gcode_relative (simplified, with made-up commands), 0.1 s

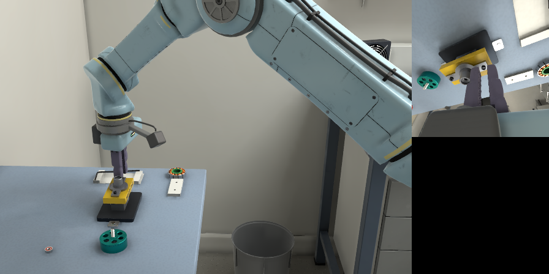R 580 -339 71, 0 0 -100, -21 -98 0, 10. Base. Camera 360 487 502, 6 -92 -40, -100 -6 -1

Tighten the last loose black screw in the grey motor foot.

G91 G1 X-1.2 Y-0.5 Z0.4 A-0.3 B0.0 C12.6 S10.0
